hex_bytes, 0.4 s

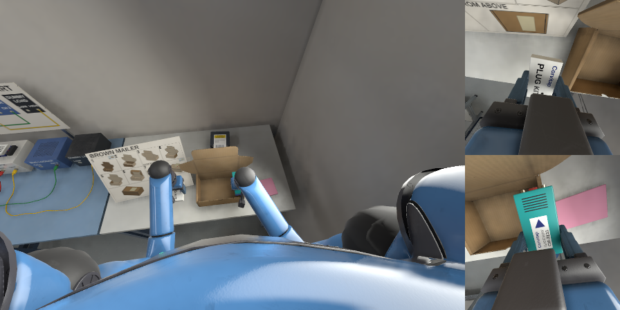R 40 767 296, -2 97 22, 99 -1 11, 66. L -263 769 272, 0 100 0, 99 0 11, 53. Base. Camera 901, 0 85 53, 100 0 0

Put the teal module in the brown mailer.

82A5A080D8008008006698008008008008008008BD800800800
